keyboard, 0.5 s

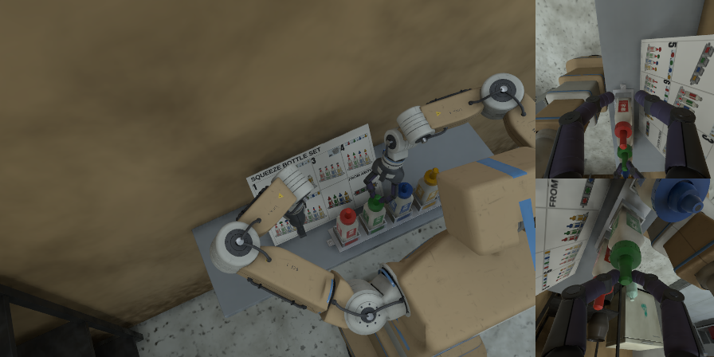R 167 1280 549, -21 94 -28, 80 0 -60, 10, tips 0 -13 145, 0 14 146. L -75 1227 452, 0 100 0, -40 0 92, 26, tips 0 22 146, 0 -21 146. Base. Camera 2286, -11 89 44, 99 13 0

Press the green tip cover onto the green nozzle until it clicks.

R> r2 x10 thumb 0 -2 2 index 0 4 3 L> x1
